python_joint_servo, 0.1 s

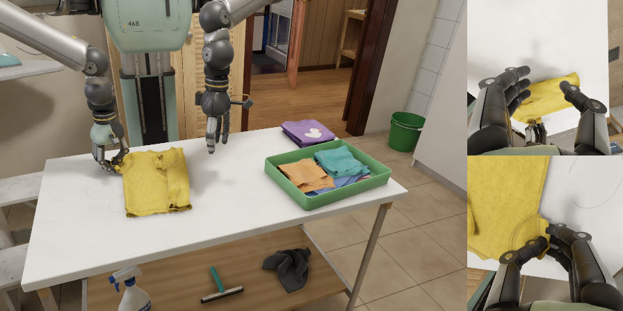R joints 97 37 -123 115 -62 -6 -122, 439 -189 821, -1 0 -100, 29 -96 0, 1, tips 0 -6 142, 23 5 144, 0 12 147, -23 5 145. L joints 102 18 -109 82 -71 11 -54, 603 78 940, 6 -6 -100, 87 -48 8, 48, tips 0 34 145, 23 -32 147, 0 -33 147, -23 -32 147. Torso joints 733. Base. Camera 1362 -164 1374, -80 32 -51, 35 94 3
right.servo_j([1.701, 0.651, -2.143, 2.009, -1.077, -0.102, -2.137])
right.gripper.move(0.001)
right.move_thumb(0.000, -0.006, 0.142)
right.move_index(0.023, 0.005, 0.144)
right.move_middle(0.000, 0.012, 0.147)
right.move_ring(-0.023, 0.005, 0.145)
left.servo_j([1.782, 0.314, -1.910, 1.439, -1.240, 0.200, -0.941])
left.gripper.move(0.048)
left.move_thumb(0.000, 0.034, 0.145)
left.move_index(0.023, -0.032, 0.147)
left.move_middle(0.000, -0.033, 0.147)
left.move_ring(-0.023, -0.032, 0.147)
torso.move(0.733)
base.move(0.000, 0.000, 0.000)

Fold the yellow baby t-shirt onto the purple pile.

right.servo_j([1.726, 0.658, -2.125, 2.030, -1.102, -0.080, -2.095])
right.gripper.move(0.000)
right.move_thumb(0.000, 0.001, 0.139)
right.move_index(0.023, 0.004, 0.144)
right.move_middle(0.000, 0.002, 0.144)
right.move_ring(-0.023, 0.003, 0.144)
left.servo_j([1.782, 0.315, -1.910, 1.440, -1.240, 0.200, -0.941])
left.gripper.move(0.049)
left.move_index(0.023, -0.033, 0.147)
